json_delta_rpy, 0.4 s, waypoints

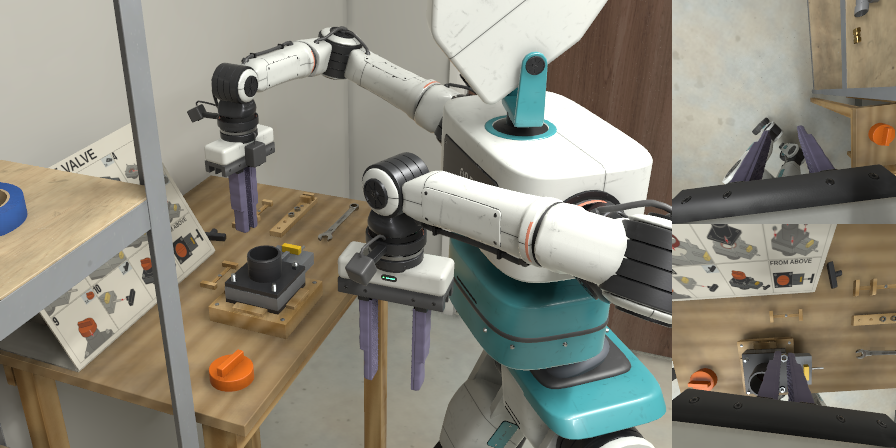R 443 -288 138, 0 -1 -100, -76 -65 1, 12. L 330 230 168, 0 0 -100, 81 -59 0, 50. Base. Camera 583 1008 804, -20 -86 -46, -97 24 -2

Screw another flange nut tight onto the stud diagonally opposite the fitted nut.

{"right": {"position": {"x": 35.8, "y": 78.9, "z": 5.9}, "rotation": {"roll": 0.4, "pitch": 0.1, "yaw": 18.9}, "grip": 0.00}, "left": {"position": {"x": 0.1, "y": 0.0, "z": -0.2}, "rotation": {"roll": -0.1, "pitch": 0.0, "yaw": 0.0}}, "base": {"forward": 0.0, "left": -0.1, "turn_left": 0.0}}
